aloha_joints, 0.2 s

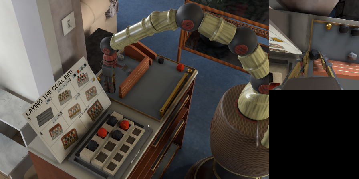R joints 0 38 23 67 -1 51 5, 742 -3 74, 0 -1 -100, -8 -100 1, 39. Torso joints 219. Base. Camera 297 1135 1369, 18 -65 -73, -96 -28 1
[0.002, 0.671, 0.408, 1.171, -0.010, 0.882, 0.083, 0.30, 0.219, 0.000, 0.000, 0.000]

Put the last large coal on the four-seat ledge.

[-0.016, 0.612, 0.382, 1.188, -0.010, 0.955, 0.101, 0.23, 0.219, 0.000, 0.000, 0.000]
